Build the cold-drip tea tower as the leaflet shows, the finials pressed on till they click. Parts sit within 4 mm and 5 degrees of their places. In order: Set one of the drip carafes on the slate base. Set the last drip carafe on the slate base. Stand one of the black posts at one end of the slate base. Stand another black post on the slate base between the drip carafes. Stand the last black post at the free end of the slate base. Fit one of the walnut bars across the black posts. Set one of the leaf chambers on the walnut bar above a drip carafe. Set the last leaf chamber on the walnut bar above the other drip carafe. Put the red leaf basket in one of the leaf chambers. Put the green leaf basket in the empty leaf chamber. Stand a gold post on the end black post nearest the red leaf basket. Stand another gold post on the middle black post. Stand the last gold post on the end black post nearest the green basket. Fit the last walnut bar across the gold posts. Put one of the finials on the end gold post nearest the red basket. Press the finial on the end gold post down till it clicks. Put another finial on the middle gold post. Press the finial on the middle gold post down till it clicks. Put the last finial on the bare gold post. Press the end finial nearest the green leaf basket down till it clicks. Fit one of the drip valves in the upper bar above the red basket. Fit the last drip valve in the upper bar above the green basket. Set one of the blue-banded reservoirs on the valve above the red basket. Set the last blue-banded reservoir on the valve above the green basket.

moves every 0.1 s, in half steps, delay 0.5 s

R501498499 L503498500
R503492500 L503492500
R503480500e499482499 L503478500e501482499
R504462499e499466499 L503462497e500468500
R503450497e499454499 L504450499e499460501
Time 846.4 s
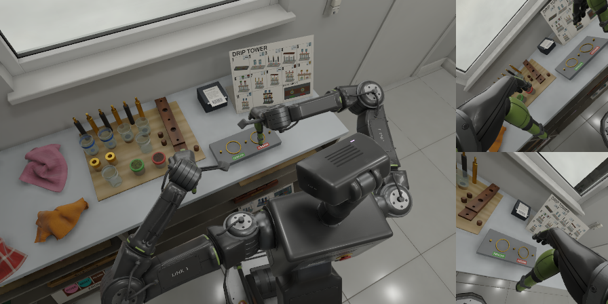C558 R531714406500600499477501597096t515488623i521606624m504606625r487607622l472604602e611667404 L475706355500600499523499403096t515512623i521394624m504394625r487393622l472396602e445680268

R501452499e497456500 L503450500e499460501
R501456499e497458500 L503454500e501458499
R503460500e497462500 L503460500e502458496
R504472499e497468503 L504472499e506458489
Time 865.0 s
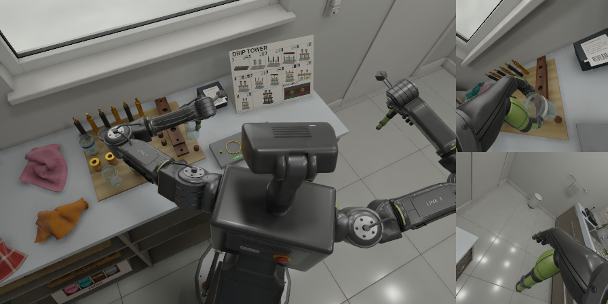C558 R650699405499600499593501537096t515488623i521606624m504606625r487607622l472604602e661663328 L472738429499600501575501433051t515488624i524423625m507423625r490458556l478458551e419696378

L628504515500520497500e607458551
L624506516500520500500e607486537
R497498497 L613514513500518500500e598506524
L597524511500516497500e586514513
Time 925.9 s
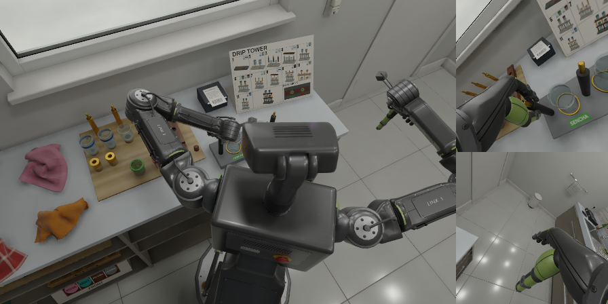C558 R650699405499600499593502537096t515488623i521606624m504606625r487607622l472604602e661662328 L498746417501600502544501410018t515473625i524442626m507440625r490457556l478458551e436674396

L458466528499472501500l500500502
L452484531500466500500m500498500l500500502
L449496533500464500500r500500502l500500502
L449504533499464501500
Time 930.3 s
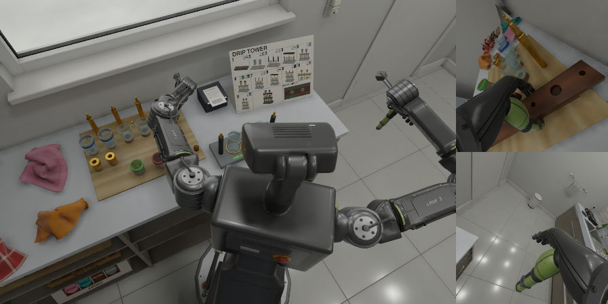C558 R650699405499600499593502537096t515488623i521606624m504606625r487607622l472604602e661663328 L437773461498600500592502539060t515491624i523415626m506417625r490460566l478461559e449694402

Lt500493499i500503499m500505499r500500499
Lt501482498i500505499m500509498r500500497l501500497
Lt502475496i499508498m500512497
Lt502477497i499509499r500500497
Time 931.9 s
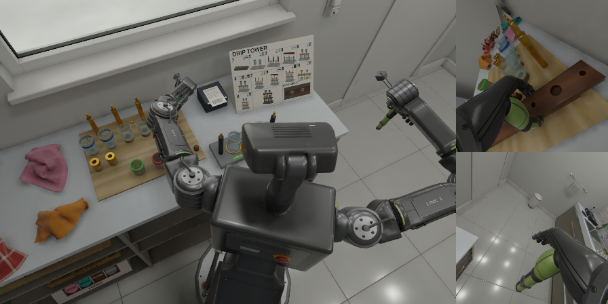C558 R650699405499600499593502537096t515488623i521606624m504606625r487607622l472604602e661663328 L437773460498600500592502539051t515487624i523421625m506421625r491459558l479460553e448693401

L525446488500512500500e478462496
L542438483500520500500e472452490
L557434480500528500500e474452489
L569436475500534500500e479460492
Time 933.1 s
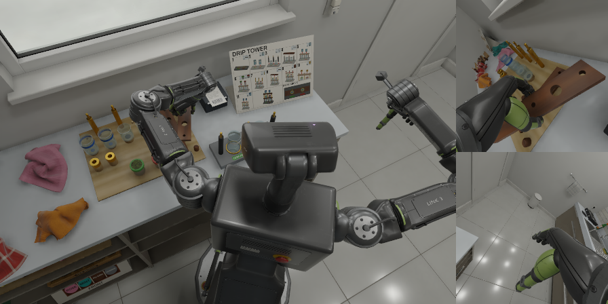C558 R650699405499600499593502537096t515488623i521606624m504606625r487607622l472604602e661663328 L460749453498600502600502501051t515487624i523421625m506421625r490458556l478458551e438677398

L573458473500536500500
L573460473500536500500
L573466473500536500500e529476511
L575474475501536499500
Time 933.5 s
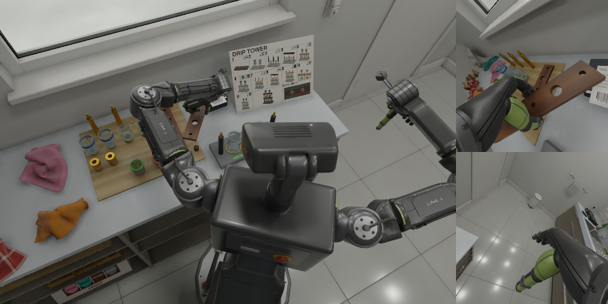C558 R650699405499600499593502537096t515488623i521606624m504606625r487607622l472604602e661663328 L478738447499600503595502470051t515487624i523421625m506421625r490458556l478458551e440670398

L575482475501538499500
L573488473500538500500
L572492475500536500500
L572496475501536499500e539492513
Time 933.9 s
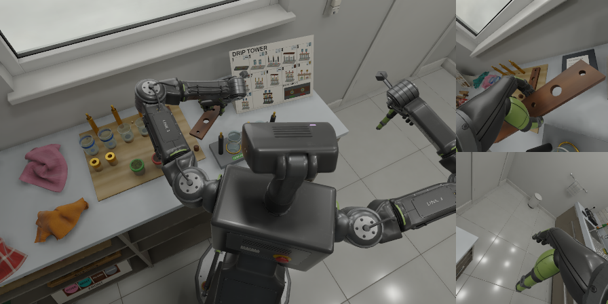C558 R650699405499600499593502537096t515488623i521606624m504606625r487607622l472604602e661663328 L492731442499600503586502449051t515487624i523421625m506421625r490458556l478458551e444668400

L569498475500536497500e536488510
L560496477500532500500e536496510
L550496481500526500500e529500508
L534498487501518499500e521500505
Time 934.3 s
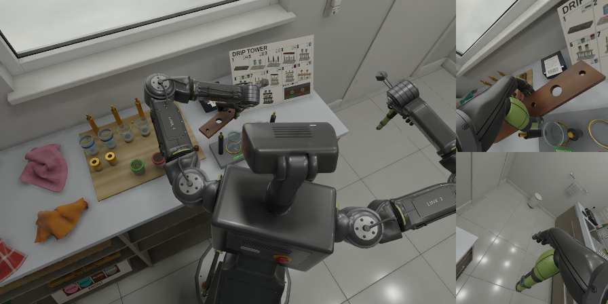C558 R650699405499600499593502537096t515488623i521606624m504606625r487607622l472604602e661663328 L508728437499600503568503427051t515487624i523421625m506421625r490458556l478458551e451664403

L513498493
hold
hold
L496496498499500499500
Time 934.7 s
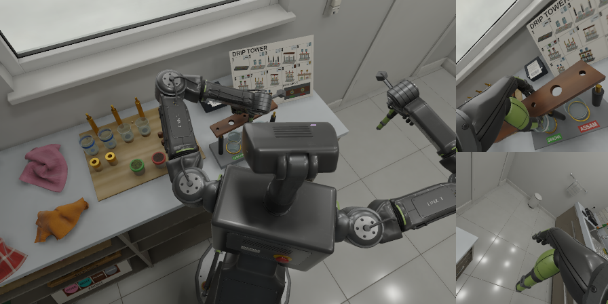C558 R650699405499600499593502537096t515488623i521606624m504606625r487607622l472604602e661663328 L523728432500600503548503412051t515487624i523421625m506421625r490458556l478458551e459663405

hold
hold
L497508500499500501500
L499518501497500503500
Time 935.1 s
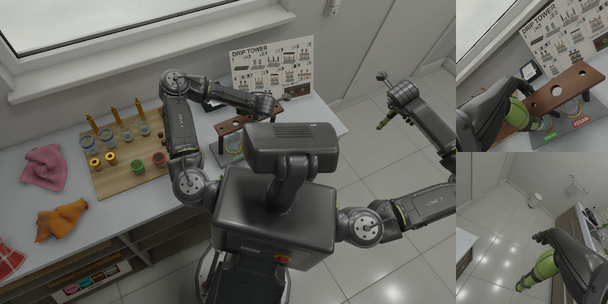C558 R650699405499600499593502537096t515488623i521606624m504606625r487607622l472604602e661663328 L526728431501600504543503410051t515487624i523421625m506421625r490458556l478458551e462663406

L499520501497500503500
L497514500
L496508498
L497500497
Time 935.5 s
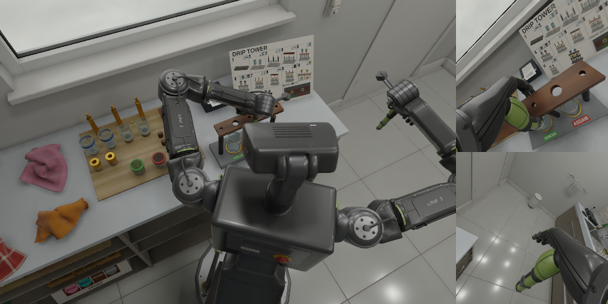C558 R650699405499600499593502537096t515488623i521606624m504606625r487607622l472604602e661663328 L526728431501600503543502410051t515487624i523421625m506421625r490458556l478458551e461663406

hold
L499496499
hold
hold
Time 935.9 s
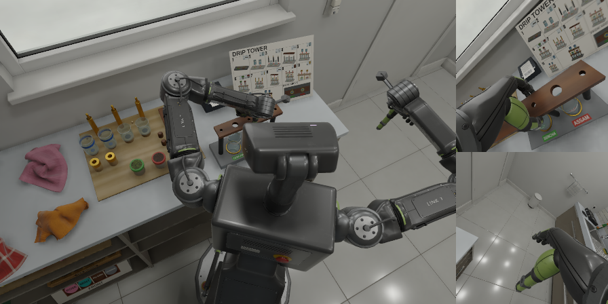C558 R650699405499600499593502537096t515488623i521606624m504606625r487607622l472604602e661663328 L526733431499600501543502410051t515487624i523421625m506421625r490458556l478458551e463665406

L497498500
hold
hold
L496498498
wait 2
Lt500477496r500499500
L499500496
L499502496
L497504497
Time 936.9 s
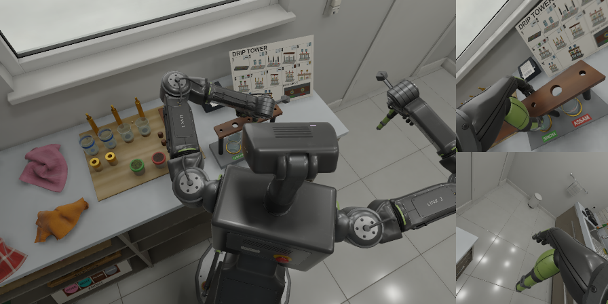C558 R650699405499600499593502537096t515488623i521606624m504606625r487607622l472604602e661663328 L526733432499600501543502410051t515487624i523421625m506421625r490458556l478458551e462665406

L497506497
L497508497
L499508499
L497508500
L496508498
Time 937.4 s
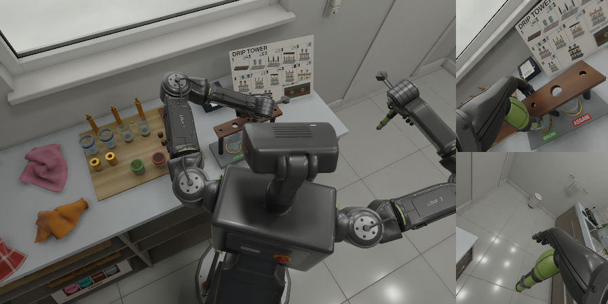C558 R650699405499600499593502537096t515488623i521606624m504606625r487607622l472604602e661663328 L526733431499600501543502410051t515487624i523421625m506421625r490457556l478458551e463666406

L497510497
L499510499
L499508499
L497508497
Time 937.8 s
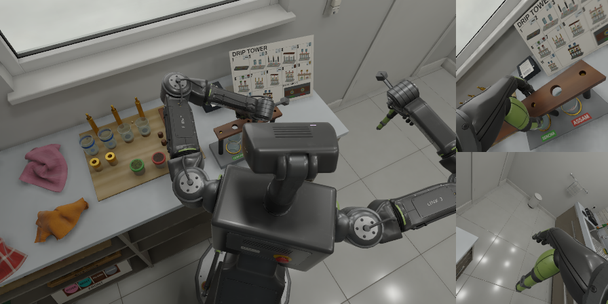C558 R650699405499600499593502537096t515488623i521606624m504606625r487607622l472604602e661663328 L526735431499600501543501410051t515487624i523421625m506421625r490457556l478458551e463667407

L497510497
L499508499
L499506499
hold
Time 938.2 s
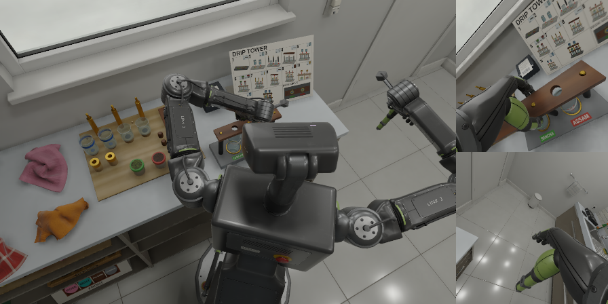C558 R650699405499600499593502537096t515488623i521606624m504606625r487607622l472604602e661663328 L526738431499600501543502410051t515487624i523421625m506421625r490457556l478458551e463668407

L497502497
hold
hold
Lt501489499i500505500m500506499
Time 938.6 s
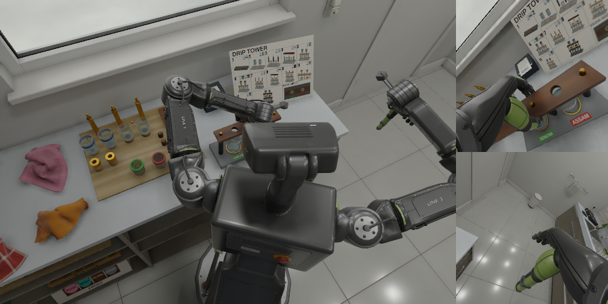C558 R650699405499600499593502537096t515488623i521606624m504606625r487607622l472604602e661663328 L526740431499600501543502410051t515487624i523421625m506421625r490457556l478458551e463670407

L497500497t500499500i500500501m500501500
L497498497t500502500i500498500m500498500
L497496497t500504500i500496500m500496500e500494500
L497486500t500510500i500490499m500489500r500501502l500501501e501486499
L496474498t500521499i500479499m500478499r500500504l500500503
L489454500t500517500i500482500m500482500r500501504l500501503
L476440500500498500500i500490500r500502507l501502506
L450442505500496500500t500501500m500498500
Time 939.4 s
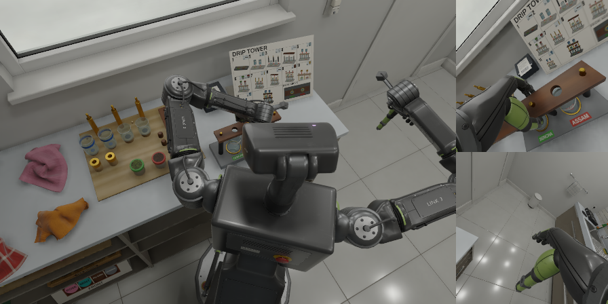C558 R650699405499600499593502537096t515488623i521606624m504606625r487607622l472604602e661663328 L526740431499600502543502410054t515488624i523420626m506420625r490457556l478458551e463670407

L425458507499496501500i500501500l500500503
L401480510499494499500r500500502l500500502e414492462
L383500512500492500500e403502454
L373508513500492500500r500500501e399512443
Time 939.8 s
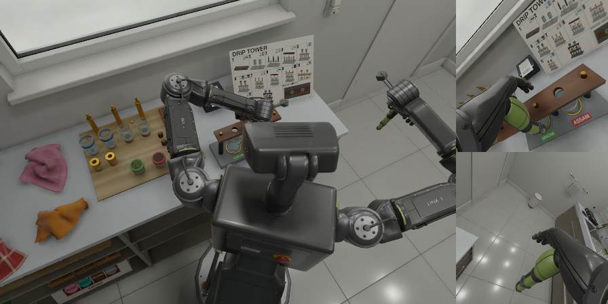C558 R650699405499600499593502537096t515488623i521606624m504606625r487607622l472604602e661663328 L525735431499600501543502410091t515507624i524400625m506401625r490458559l478459553e462666406

L373510513499492501500
L375510512499490501500l501500501
L378510512500492500500
L376510513501492501500
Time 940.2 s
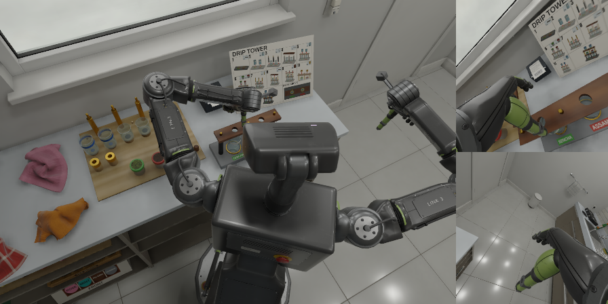C558 R650699405498600499593502537096t515488623i521606624m504606625r487607622l472604602e661663328 L511726433499600501546501411094t515508624i524399626m506399625r490460565l478460558e448662401

L373510513501492501500e438524424
L375510512501492501500e449520427
L376510513500490500500
L376510513500490500500
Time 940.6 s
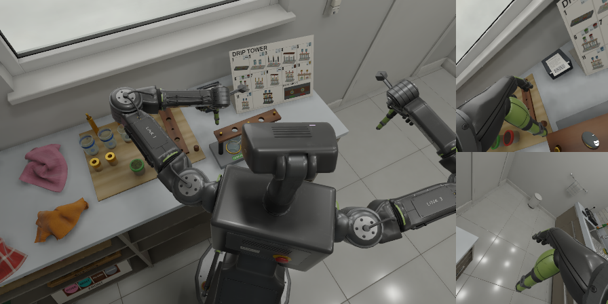C558 R650699405499600499593502537096t515488623i521606624m504606625r487607622l472604602e661663328 L484729436499600500552500414094t515507624i524399625m506399625r490460566l479461559e426666387

L378510512501492501500
L378508512501492501500
L381510512501492501500
L395522510500492503500
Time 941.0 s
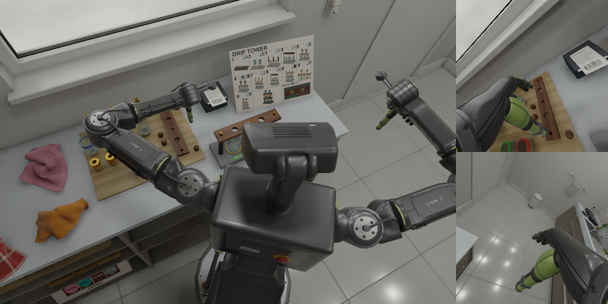C558 R649699405499600499593502537096t515488623i521606624m504606625r487607622l472604602e661663328 L457731440499600500557500418094t515507624i524399625m506399625r490460566l479460560e412672371

L415534508501494501500
L445542505500496500500
L470542500
L489526500501498501500
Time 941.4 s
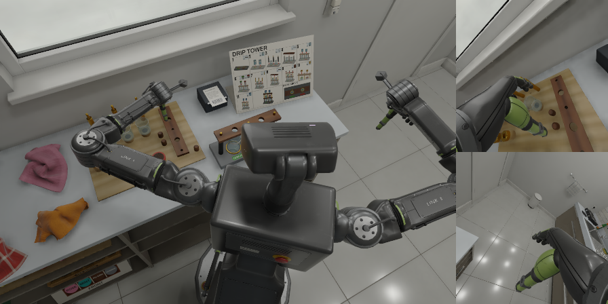C558 R649699405499600499593502537096t515488623i521606624m504606625r487607622l472604602e661663328 L431734443499600499562500421094t515507624i524399625m506399625r490460566l479460560e406677358

hold
hold
hold
hold
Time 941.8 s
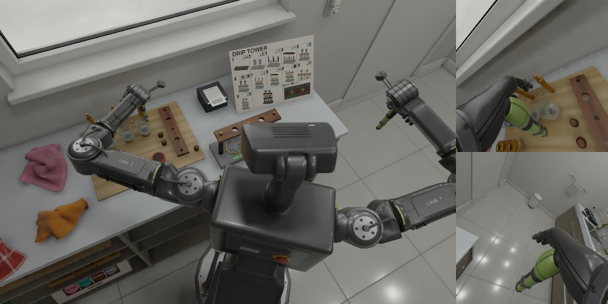C558 R649699405499600499593501537096t515488623i521606624m504606625r487607622l472604602e661663328 L412741445499600498565499424094t515507624i524399625m506399625r490460566l479460560e404679354

hold
L503498497
L506496497
hold
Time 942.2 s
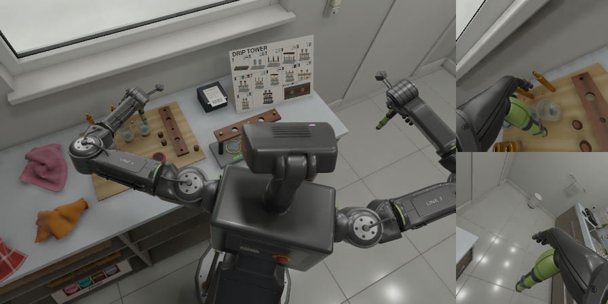C558 R649699405499600499593502537096t515488623i521606624m504606625r487607622l472604602e661663328 L410745445498600498566500425094t515507624i524399625m506399625r490460566l479460560e405679355

hold
hold
L500520497t500495500i500505500m500505500
L500544497503502500500
L501558499i500504500m500505500
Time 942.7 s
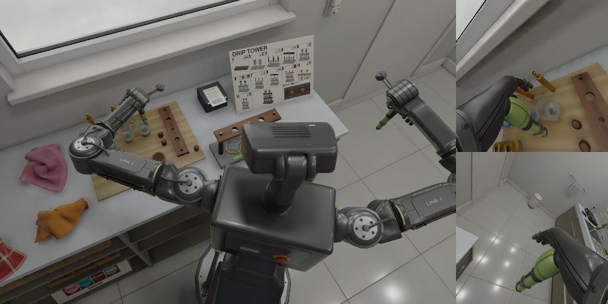C558 R649699405499600499593501537096t515488623i521606624m504606625r487607622l472604602e661663328 L411745445498600498566500425094t515507624i524399625m506399625r490460566l479460560e405679355

L501556499t500496500i500504500m500505500
L500546497t500495500i500504500m500505500
L500532497t500495500i500504500m500505500
L500518497t500496500i500504500m500505500
L500508497t500496500i500504500m500505500
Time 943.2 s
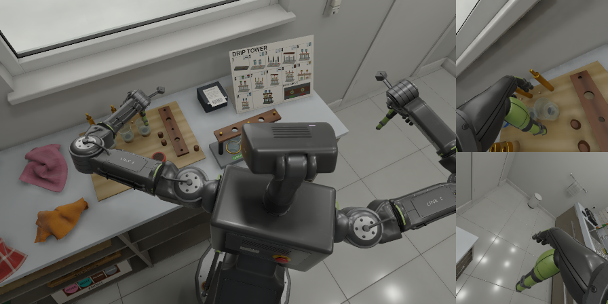C558 R649699405499600499593501537096t515488623i521606624m504606625r487607622l472604602e661663328 L411750445498600499565500424086t515503625i523403626m506402625r490460566l479460560e405679356

Lt500496500i500504500m500505500
L501498499t500496500i500504500m500505500
Lt500496500i500504500m500505500
Lt500496500i500504500m500505500
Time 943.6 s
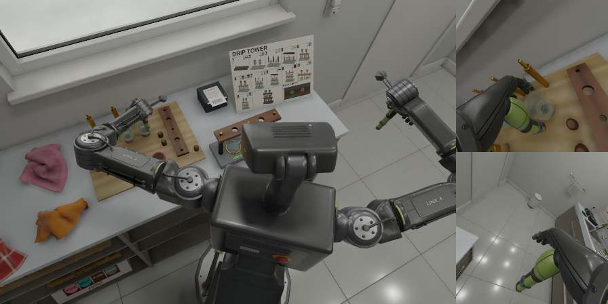C558 R649699405499600499593502537096t515488623i521606624m504606625r487607622l472604602e661663328 L411760445499600499565500424076t515498624i523408626m506408625r490460566l479460560e406680359

Lt500496500i500504500m500505500
Lt500496500i500504500m500505500
Lt500496500i500504500m500505500
Lt500501500i500505500m500505500
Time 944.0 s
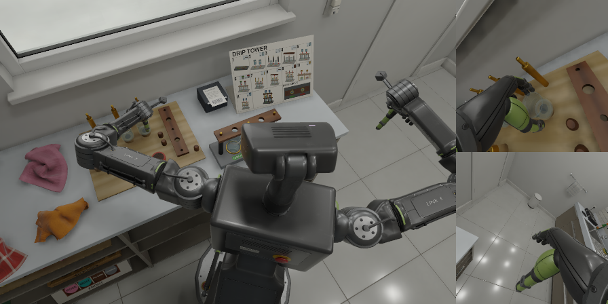C558 R649699405499600499593501537096t515488623i521606624m504606625r487607622l472604602e661663328 L411762445499600500565501424066t515494624i523412626m506414625r490460566l479460560e406680360

Lt500501500i500505500m500500499
Li500505500m500499500
Lt500499500i501500500m500501500
Lt501490499i500503499m500506499r500500499l500500499
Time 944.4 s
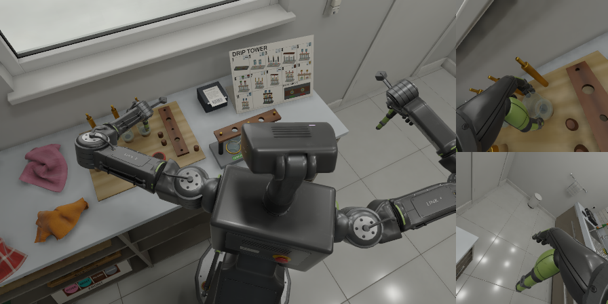C558 R649699405499600499593502537096t515488623i521606624m504606625r487607622l472604602e661663328 L411762445499600499565501424056t515490624i523417626m506420625r490460566l479460560e406680360

Lt501481498i499507499m500510498r500500497l500500497
Lt501476497i499511498m500511497
Lt501478497r500500497
Lt501477497i499513498m500512497r500500497l501500498
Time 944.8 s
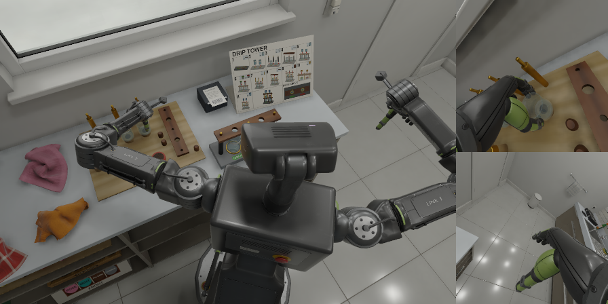C558 R649699405499600499593501537096t515488623i521606624m504606625r487607622l472604602e661663328 L411762445499600500565501424055t515491624i523422626m506421625r490460566l479460560e406680360

L501494499l501500498
L500482497r500500497l500500498
L503466497i499512498r500500497l500500498
L514444498
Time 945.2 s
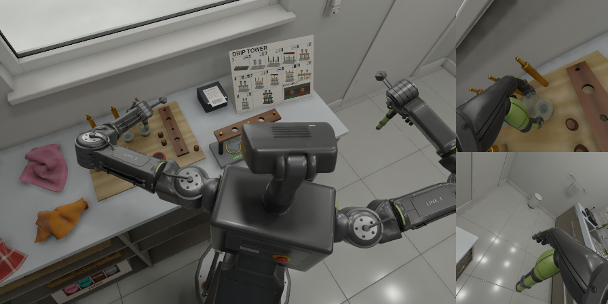C558 R649699405499600499593501537096t515488623i521606624m504606625r487607622l472604602e661663328 L411762445499600499565501424051t515488624i524422625m506423625r490460563l479460557e406680360

L531428496500502500500t502476496r500499497l500499498
L560424494500506500500
L584430494500508500500
L606442494500510500500r499499499l500499498
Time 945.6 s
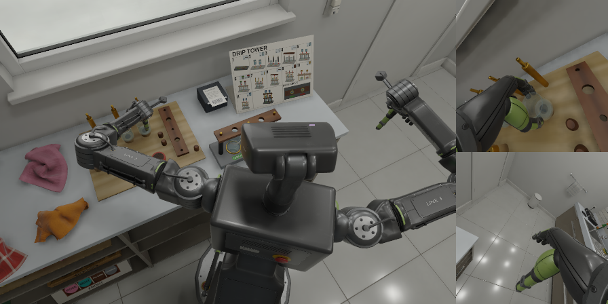C558 R649699405499600499593501537096t515488623i521606624m504606625r487607622l472604602e661663328 L411761445499600499565501424051t515489624i524423625m506424625r490460561l479460555e406680359

L622452494500512500500
Re500502500 L626456492500514500500e523478552
L628456491500512500500r500498499
L626454492500512500500
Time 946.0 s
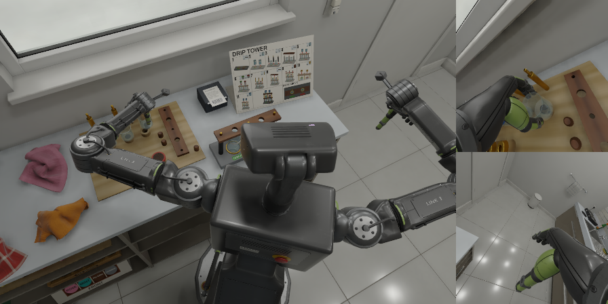C558 R649699405499600499593501537096t515488623i521606624m504606625r487607622l472604602e661663328 L420746445498600500563501422051t515489624i524423625m506424625r491459557l479459552e405679357

L628458491499512499500
L628458491499512499500
L628458491500512500500e565464576
L628456491500512500500e575462575
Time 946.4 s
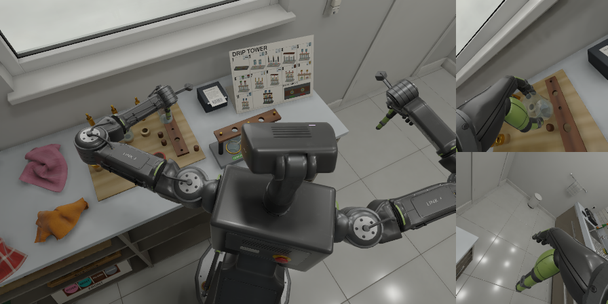C558 R649699405499600499593501537096t515488623i521606624m504606625r487607622l472604602e661663328 L445735444498600501556502417051t515489624i524423625m506424625r490458556l478459551e410675367

L625456491500512500500t503477496i498512498e579462568
L625458491499514499500e588462563
L626462492499514499500
L629468493500512500500
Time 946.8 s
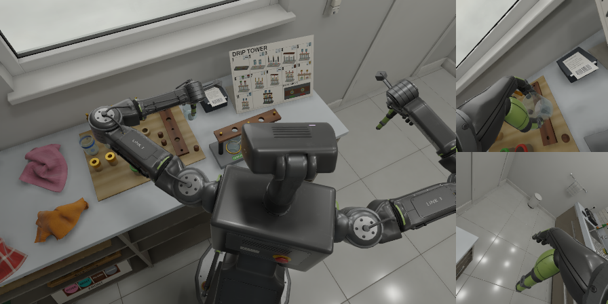C558 R649699405499600499593502537096t515488623i521606624m504606625r487607622l472604602e661663328 L469728442498600501550502413051t515489624i524423625m507424625r490457556l478459551e417671378

L628478491500512500500
L625488491501512499500e606486538
L616498491501512499500e601494530
L594508493501510499500e587500521
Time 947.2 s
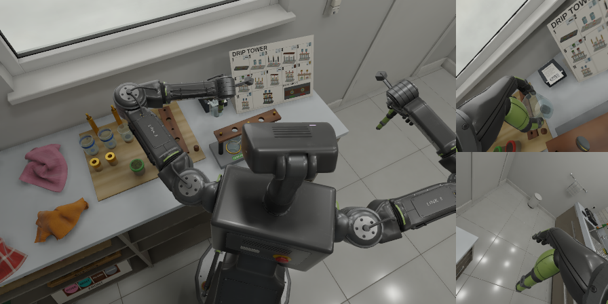C558 R650699405499600499593502537096t515488623i521606624m504606625r487607622l472604602e661663328 L496719441498600501541502409051t516489624i524423625m506424625r490457556l478459551e434662393

L568514494500508500500
L535508497
hold
L496498498
